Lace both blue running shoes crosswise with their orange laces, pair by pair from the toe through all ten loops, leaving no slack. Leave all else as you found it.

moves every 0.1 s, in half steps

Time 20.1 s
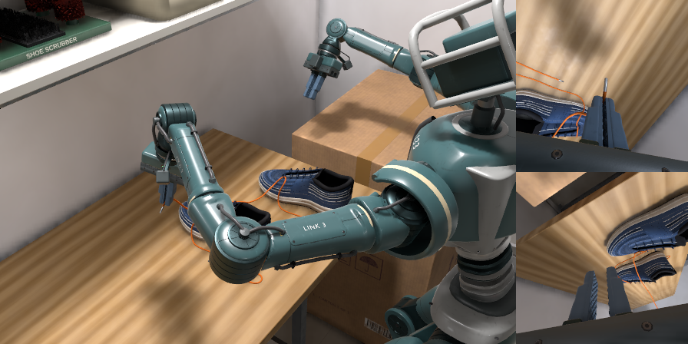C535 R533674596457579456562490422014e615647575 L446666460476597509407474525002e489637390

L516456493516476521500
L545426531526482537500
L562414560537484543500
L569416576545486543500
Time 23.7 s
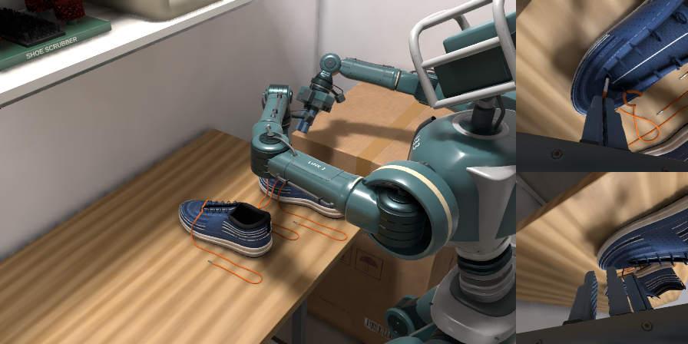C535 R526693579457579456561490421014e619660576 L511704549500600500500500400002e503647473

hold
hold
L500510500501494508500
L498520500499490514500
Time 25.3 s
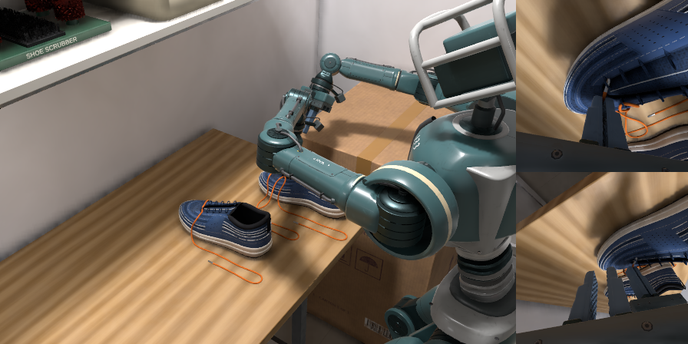C535 R526693579457579456561490421014e619660576 L513708547478597494518498402002e506646477

L501502496495476528500
L503502496493476529500
L505502497493476529500
L505502497495478526500
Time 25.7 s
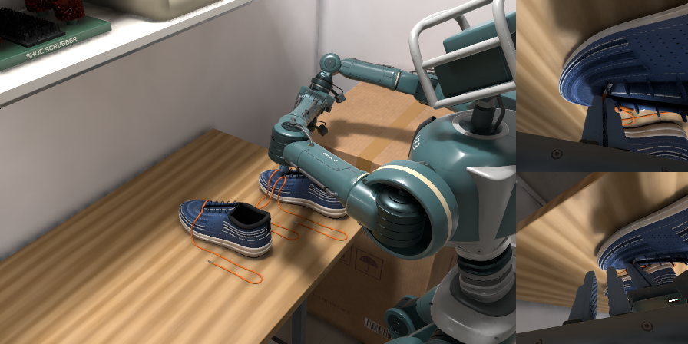C535 R526693579457579456561490421014e619660576 L513709547460590484536500407002e513646483

Re500498500 L506500499497488514500e525494517
L510500500500498500500
L510500502507502485500
L508504503511504474500
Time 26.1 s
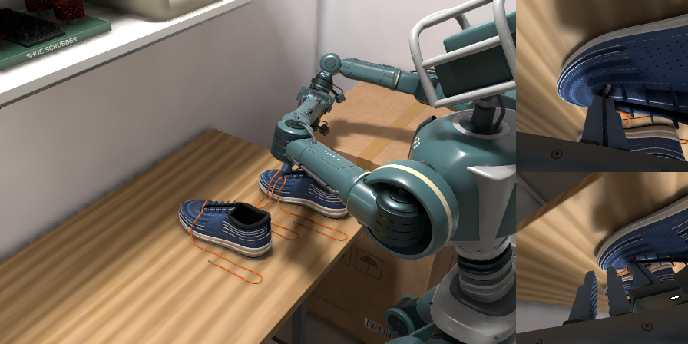C535 R526693579457579456561490421014e619660576 L515709547463592486538500407002e515645484

L502504500508504479500
L500502500504502491500
hold
hold
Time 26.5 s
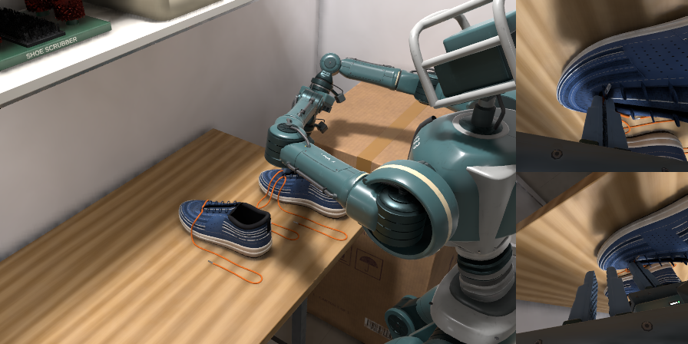C535 R526693579457579456561490421014e619660576 L515709547470595489536500407002e511646481

hold
hold
hold
L500500500500500500510
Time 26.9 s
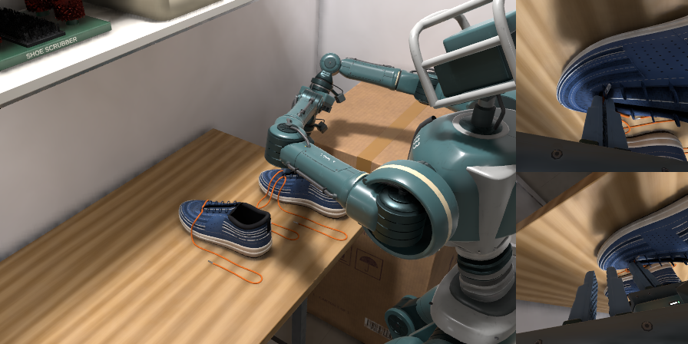C535 R526693579457579456561490421014e619660576 L515709547470595489537500407002e511646481

L500500500500500500506
hold
L500494500
L500486500
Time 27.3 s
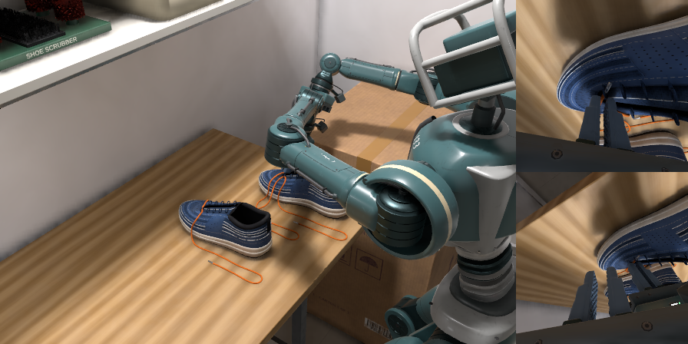C535 R526693579457579456561490421014e619660576 L515708547470595489536500407006e511646481

L494484499500506498500
L488488498500514498505
L488492498500512498500
L494496499
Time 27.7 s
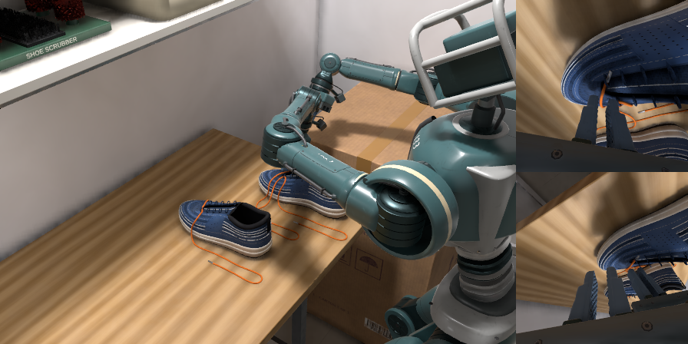C535 R526693579457579456561490421014e619660576 L513706546470595491530500405011e509644480

hold
hold
L496512499497500506500
L492522499495500513500
